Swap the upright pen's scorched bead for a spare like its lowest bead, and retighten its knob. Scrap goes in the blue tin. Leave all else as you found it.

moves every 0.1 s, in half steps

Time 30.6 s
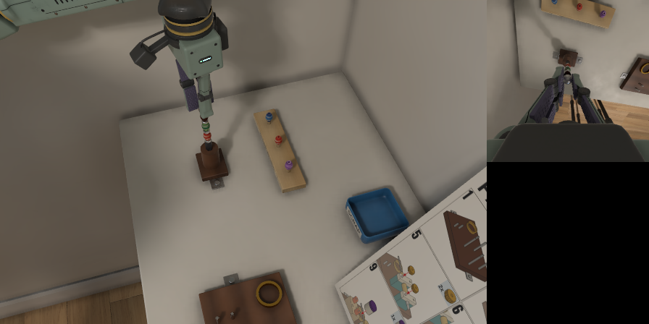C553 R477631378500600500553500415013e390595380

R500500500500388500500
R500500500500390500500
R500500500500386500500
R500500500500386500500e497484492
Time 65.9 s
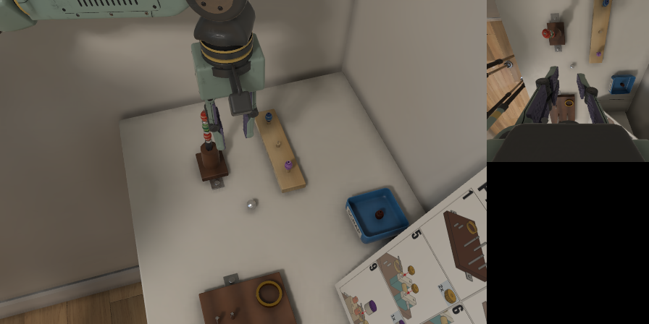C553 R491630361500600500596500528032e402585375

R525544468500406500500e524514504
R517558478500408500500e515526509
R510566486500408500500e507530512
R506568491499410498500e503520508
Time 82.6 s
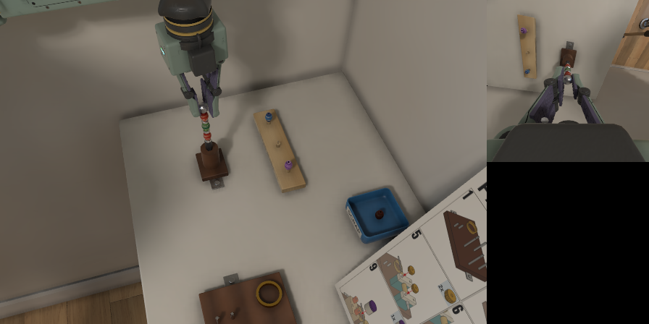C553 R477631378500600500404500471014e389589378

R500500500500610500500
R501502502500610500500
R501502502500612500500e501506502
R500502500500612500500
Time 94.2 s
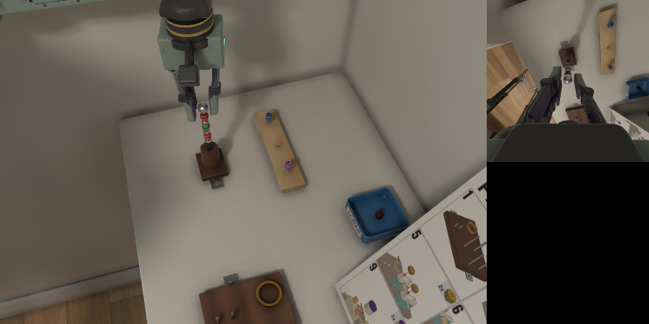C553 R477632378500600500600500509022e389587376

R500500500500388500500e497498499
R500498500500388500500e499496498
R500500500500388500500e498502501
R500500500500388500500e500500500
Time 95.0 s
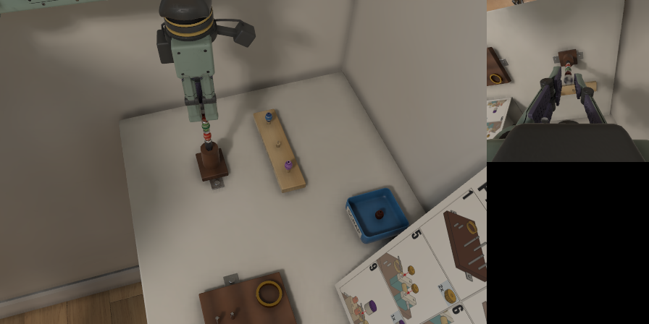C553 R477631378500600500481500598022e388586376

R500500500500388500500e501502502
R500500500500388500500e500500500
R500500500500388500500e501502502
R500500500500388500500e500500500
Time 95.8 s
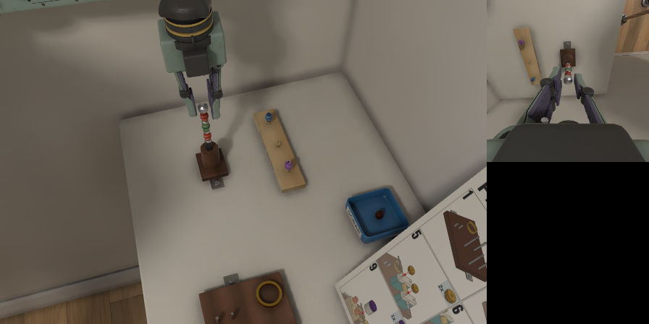C553 R477631378500600500404500473022e388586376

R500500500500388500500e502500499
R500500500500390500500e502498499
R500500500500406500500
R500500500500426500500
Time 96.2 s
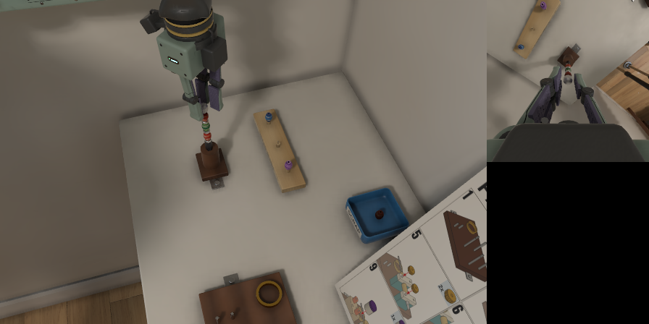C553 R478632378500600500448500414022e388585376

R500500500500456500500
R500500500
hold
R500500500498500501478
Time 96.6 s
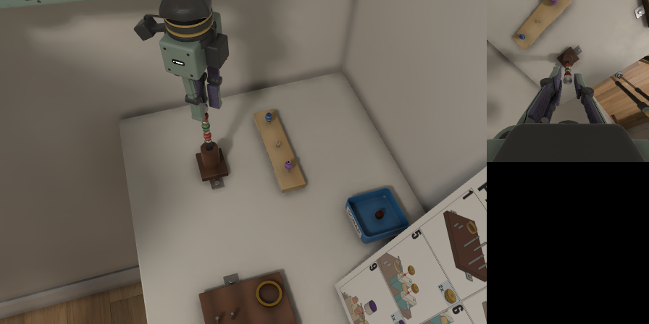C553 R477632378500600500459500409022e388583374

hold
R500500500500500500500
hold
hold
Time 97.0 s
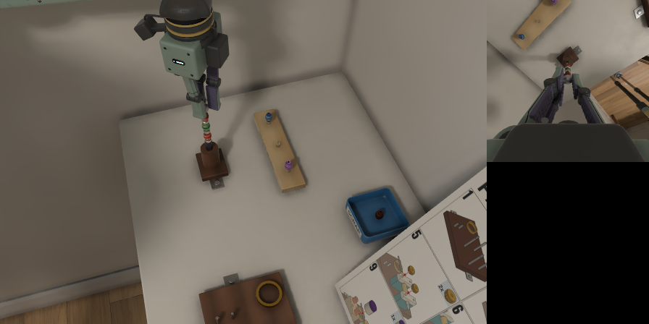C553 R478632378500600500460500409014e388583374

hold
hold
hold
R500500500500508500500
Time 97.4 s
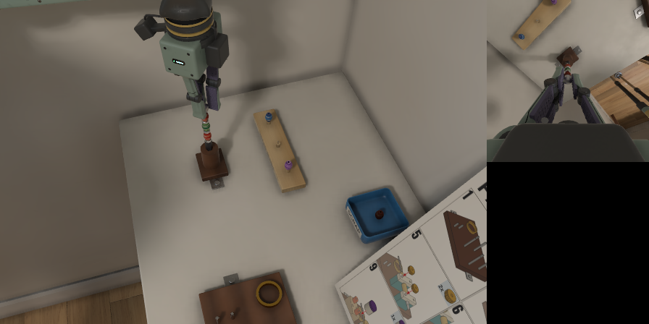C553 R478632378500600500459500409013e388583374

R500500500500546500500
R500500500500588500500
R500500500500608500500e507542519
R500500500500610500500
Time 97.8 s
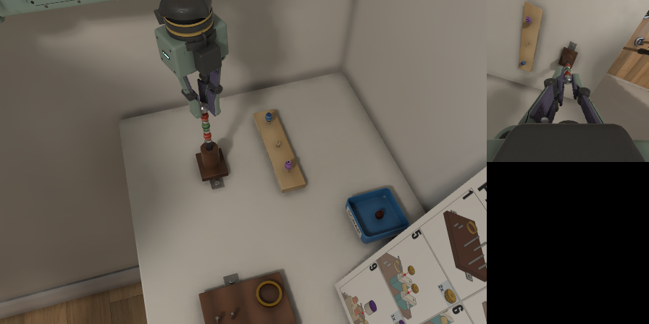C553 R477631378500600500413500451013e389588377

R500500500500612500500
R500500500500612500500
R500500500500612500500e504518507
R500500500500612500500e501504502
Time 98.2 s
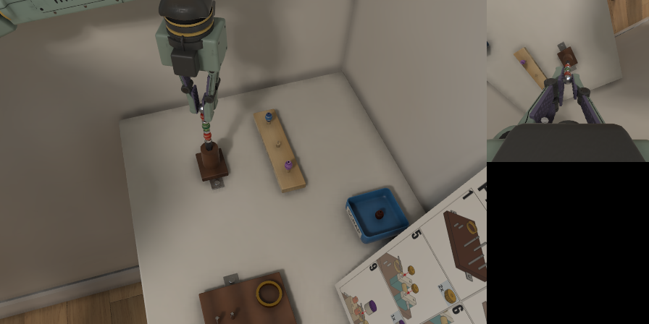C553 R477631378500600500405500533013e391594380

R500500500500610500500
R500500500500610500500e497500499
R500500500500612500500
R500500500499612498500e496494498
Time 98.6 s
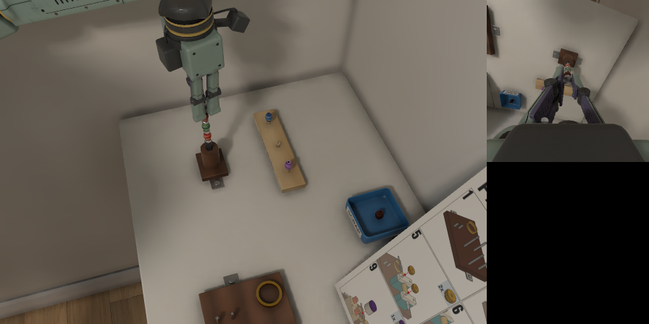C553 R477632378500600500460500591013e391595380

R500502500499612498500
R500500500500612500500e499494498
R502500499500612500500e499494498
R502500499500612500500e501504502
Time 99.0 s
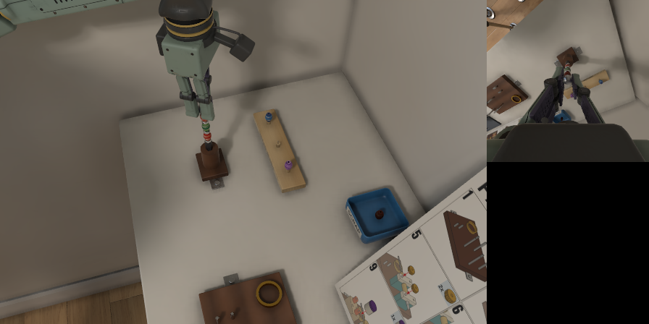C553 R477632378500600500541500591013e390594380

R500500500500612500500e500500500
R500500500500610500500
R500500500500612500500e496494498
R500500500500614500500
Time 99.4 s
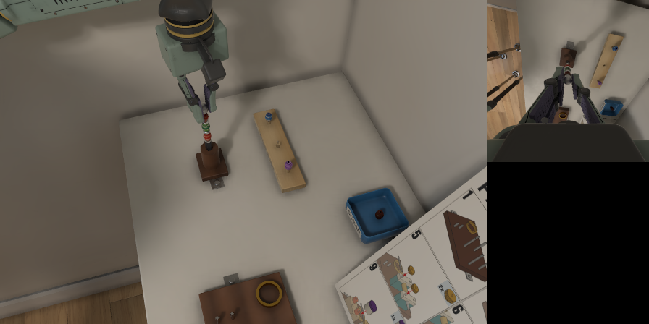C553 R477632378500600501595500532013e391595380

R500500500500614500500e499496498
R500502500500612500500e499496498
R500500500500612500500e501504502
R500500500500614500500e500498500
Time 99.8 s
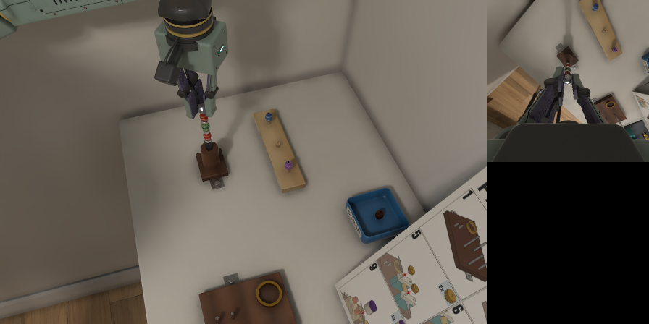C553 R477632378500600500587500451013e390595380

R500500500500610500500
R500500500500610500500
R500500500500594500500e506518506
R500500500500574500500e498490497
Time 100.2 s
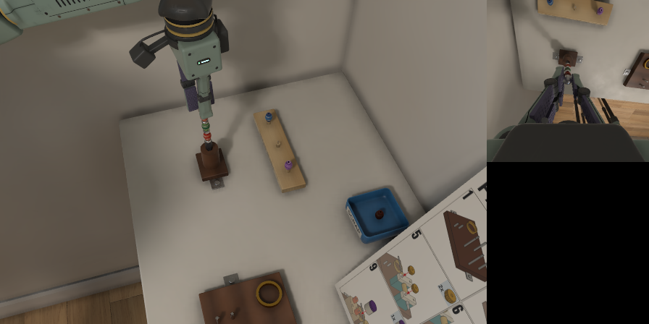C553 R477632378500600500531500405013e391598381

R500500500500544500500e493480493
hold
hold
hold
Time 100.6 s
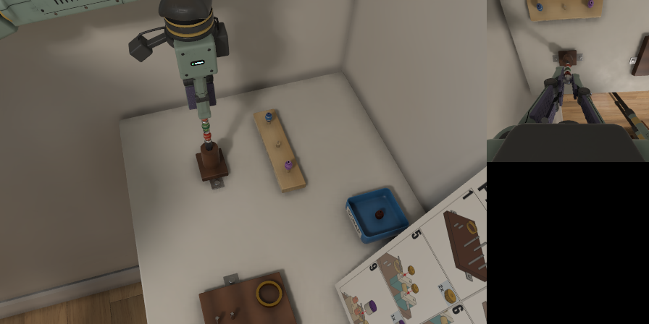C553 R477632378500600500519500402013e391595380

R500500500500500500510
R500500500500500500509
hold
hold
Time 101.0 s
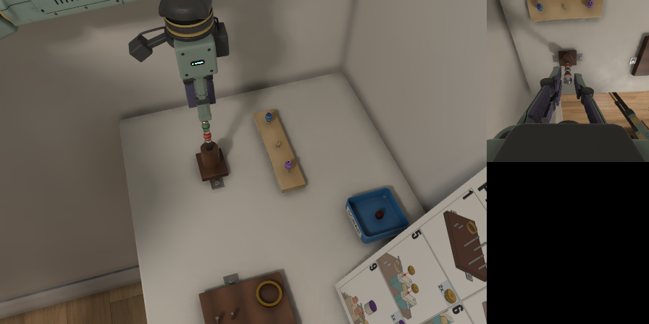C553 R477632378500600500519500402023e391595380

R500500500500474500500
R500500500500430500500
R500500500500400500500
R500500500500390500500
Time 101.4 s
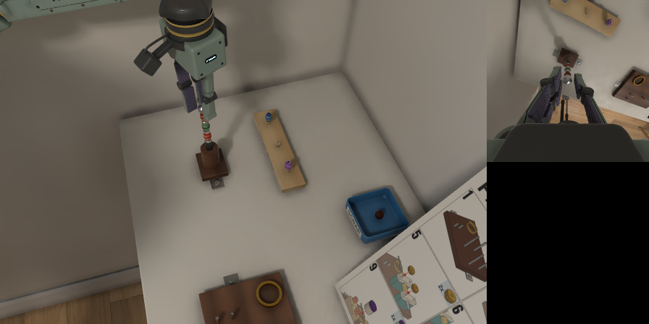C553 R478632378500600500567500426022e390592379

R500500500500390500500
R500500500500390500500
R500500500500390500500e496484493
R500498500500390500500e498500501
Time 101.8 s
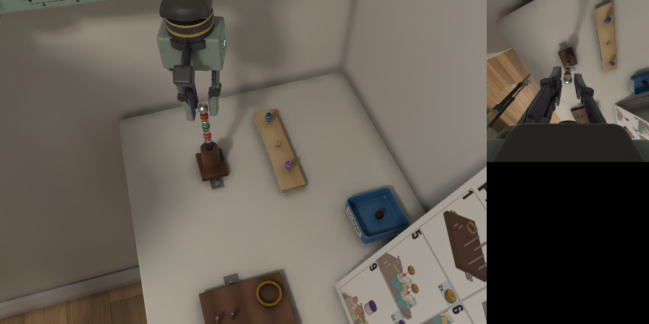C553 R477632378500600500600500500022e389586376

R500500500500388500500e499504503
R500500500500388500500e498502501
R500500500500388500500e500502500
R500500500500388500500e500500500
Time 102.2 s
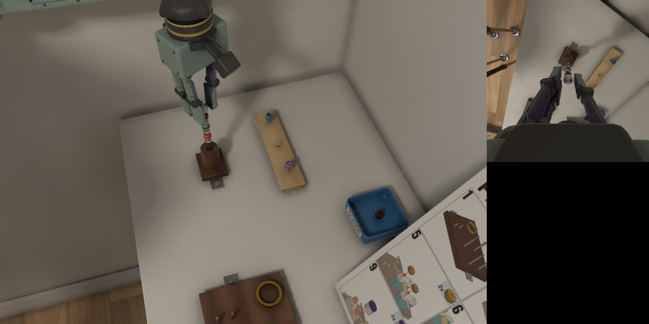C553 R477632378500600500568500574022e389587376

R500500500500388500500e500500500
R500500500500390500500e500500500
R500500500500390500500e500502500
R500500500500388500500e500500500
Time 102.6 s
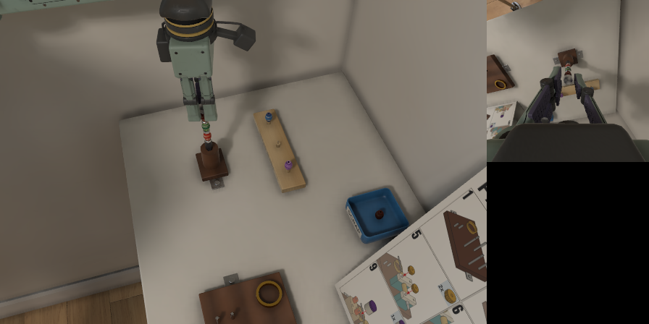C553 R477632378500600500491500600022e389587376

R500500500500390500500e500500500
R500500500500388500500e500500500
R500500500500388500500e498502501
R500500500500390500500e500500500
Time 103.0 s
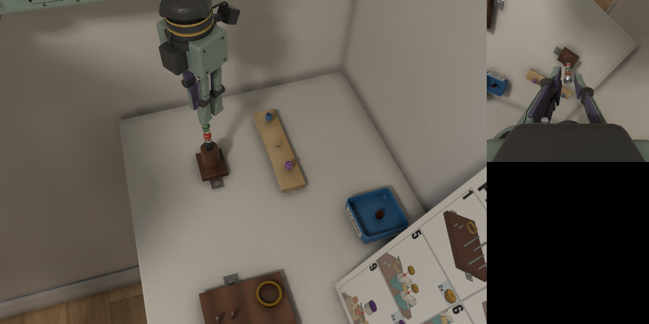C553 R477632378500600500420500560022e388587376

R500500500500388500500e500500500
R500500500500390500500e500500500
R500500500500388500500e501502502
R500500500500390500500e500500500
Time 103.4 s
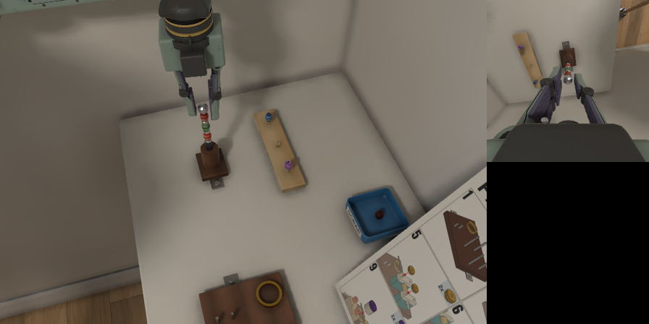C553 R477632378500600500402500483022e388587376

R500500500500388500500e500500500
R500500500500386500500
R500500500500398500500e498478489
R499498498500412500500e502498499
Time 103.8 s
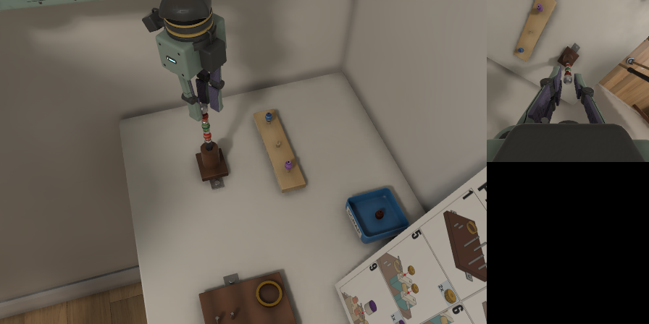C553 R477632378500600500443500418023e388584375

R500500500500440500500
R500502500498472501500
R500500500
R500500500500500500500
R500500500500500500490
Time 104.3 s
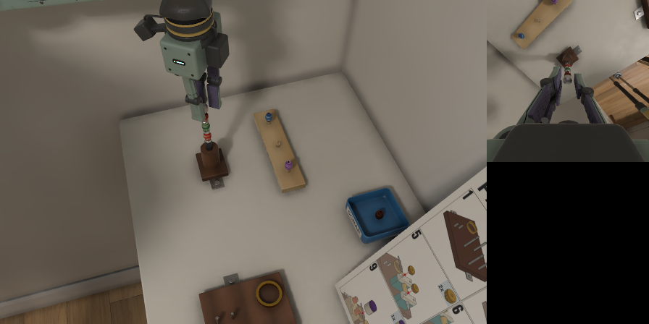C553 R477632378500600500461500408023e388584375

hold
hold
hold
hold
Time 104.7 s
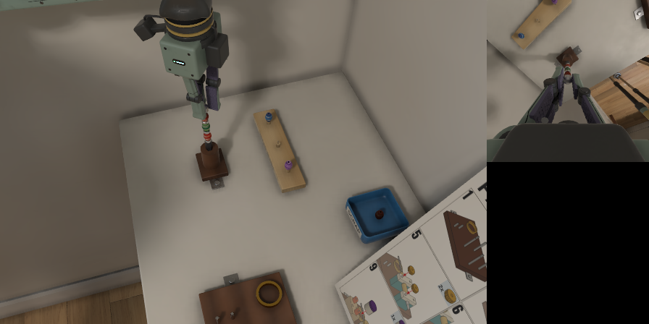C553 R477632378500600500461500408014e388584375

hold
R500500500500526500500e503516508
R500500500500570500500
R500500500500600500500
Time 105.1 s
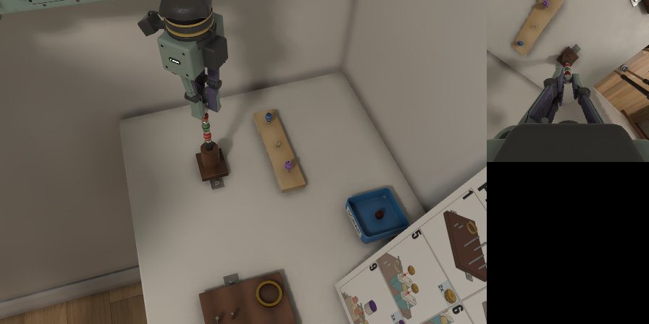C553 R477632378500600500440500420014e389587377

R500500500502610499500
R500500500500610500500
R500500500500612500500
R500500500500612500500e504518507
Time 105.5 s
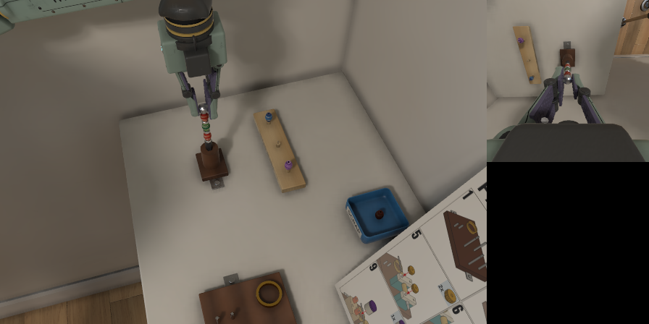C553 R477632378500600500401500489014e390594380

R500500500500612500500e502508503
R500500500500612500500e500500500
R500500500500612500500e499498498
R500500500500610500500
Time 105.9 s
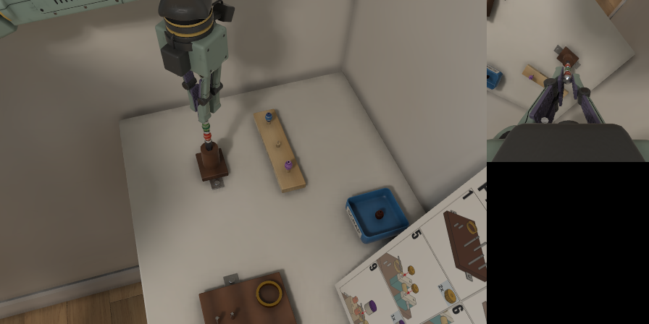C553 R477632378500600500426500567014e391595380

R500500500500610500500e499496498
R502500499500610500500
R500500500500612500500e497496499
R500502500500612500500e497498499
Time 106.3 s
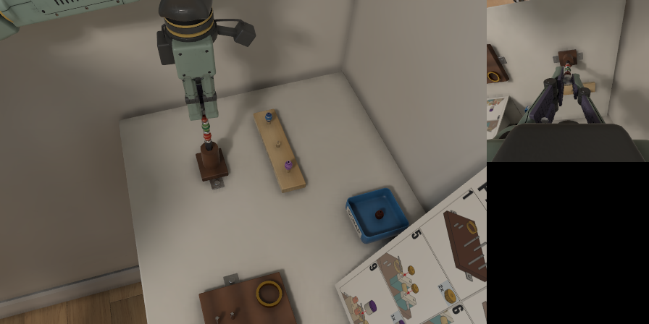C553 R477632378500600500499500600014e391595380

R500502500500612500500e497498499
R500502500500610500500e500498500
R500502500500612500500
R500502500500614500500e499498498
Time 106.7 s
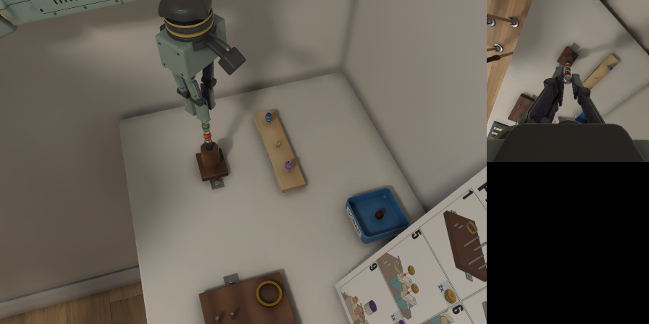C553 R477632378500600500573500569014e391596380

R500502500498612501500
R500500500500610500497e499494498
R500500500500614500500e497496499
R500500500500614500500e500498500
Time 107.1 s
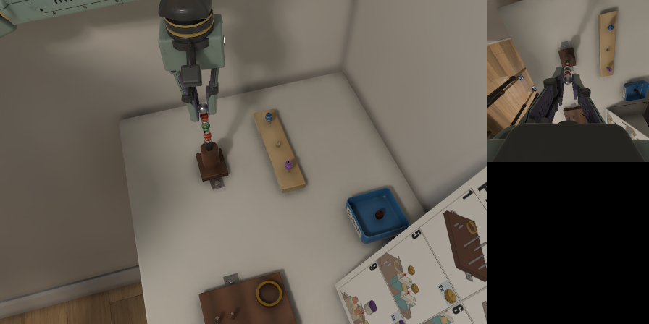C553 R477632378500600500600500493014e390595380

R500500500500614500500e499496498
R500500500500614500500
R500500500500612500500e501504502
R500500500500604500500e500500500
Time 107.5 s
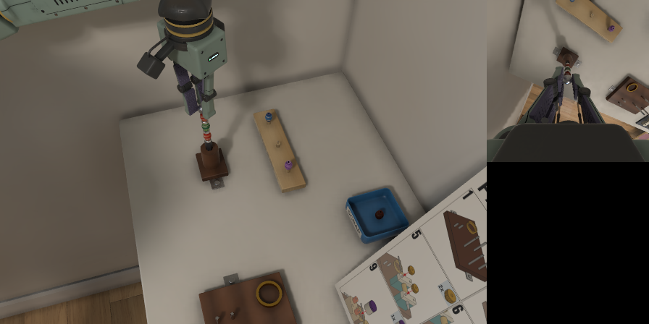C553 R477632378500600500561500421015e391596380

R500500500502584499500
R500500500500560500500
R500500500500528500500
hold
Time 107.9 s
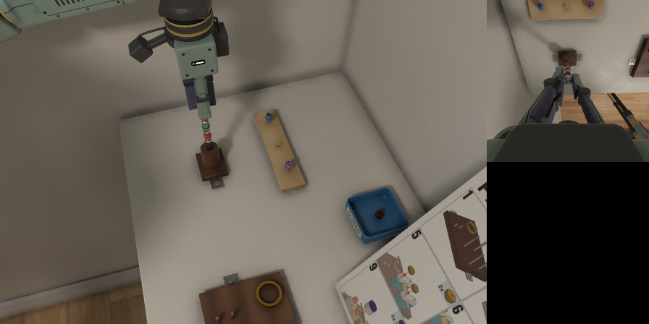C553 R477632378500600500521500402014e391597381

hold
R500500500501500502514
hold
R500500500500500500500
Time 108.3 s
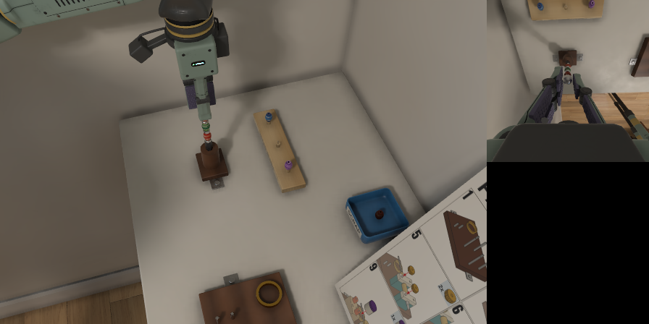C553 R478632378500600500521500402021e391597381

hold
R500498500
R500486500
R500472500500500500540
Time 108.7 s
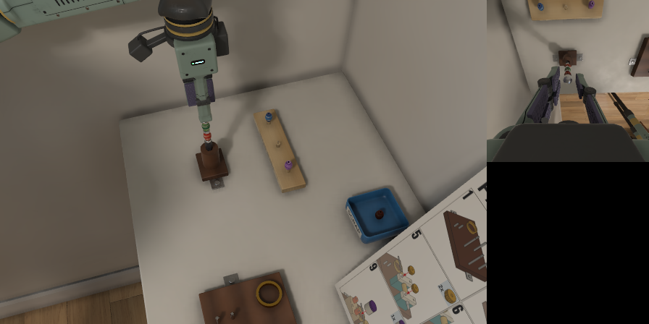C553 R477631378500600500521500402028e391597380

R496456498503500498540
R493446493506498494540
R484448482514496484540
R474456474521494477540
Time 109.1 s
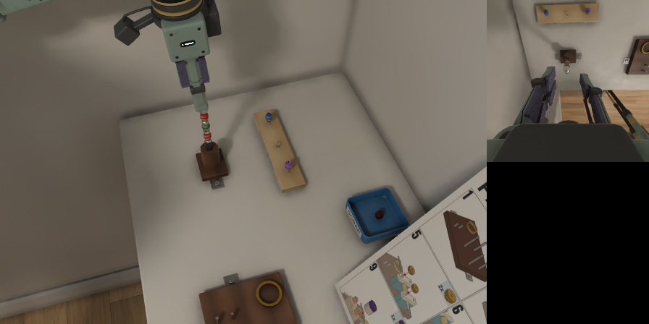C553 R476621376506600505522504403048e388592379

R470462471525494475533
R470466471524492473500
R474472474520494476500
R477476479516496480500e448494485
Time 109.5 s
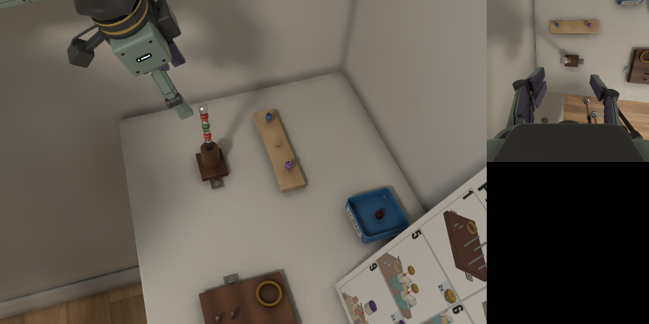C553 R469613370524594524529516406081e374590375

R482480483514496484500
R486484485510496486500
R491490489506498491500
R494494494504500495500
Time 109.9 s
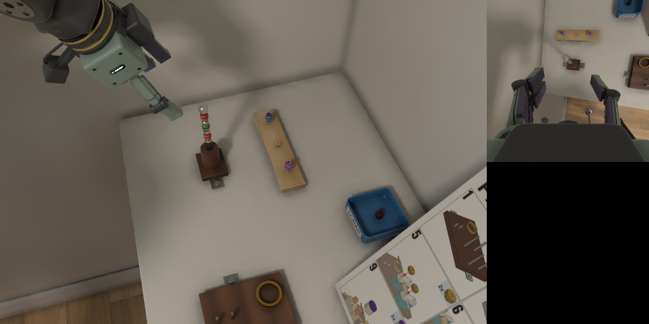C553 R466609367532589532533521408081e367589373

hold
hold
R500500500500500500500
hold
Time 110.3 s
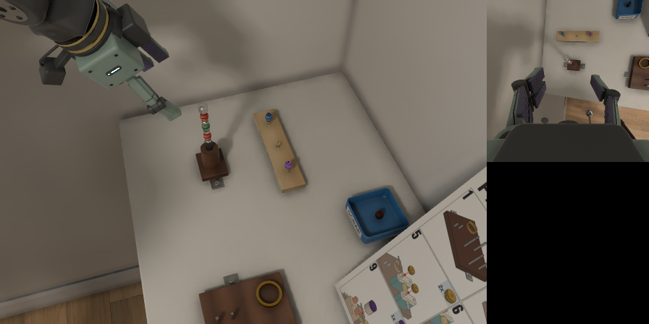C553 R466609366533588533533522408081e366589373

hold
hold
hold
hold
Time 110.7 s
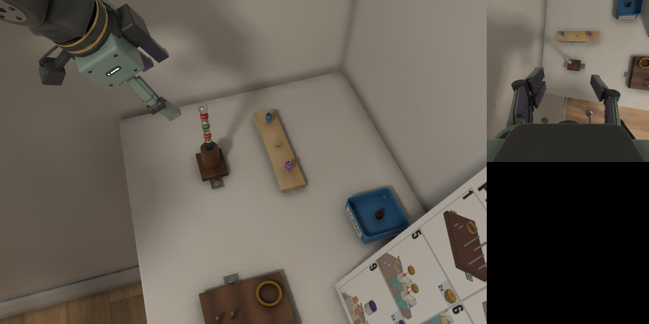C553 R466609366533588533534522408081e366589373

hold
hold
hold
hold
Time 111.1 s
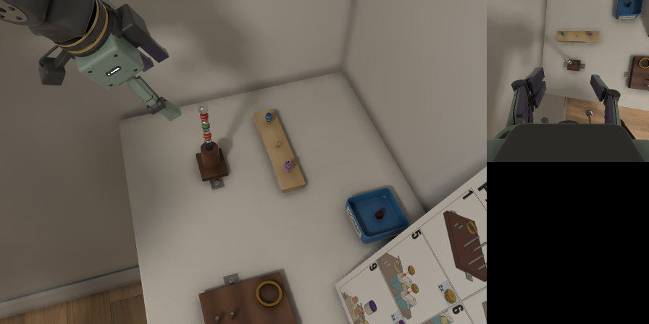C553 R466609366533588533534522408081e366589373

done
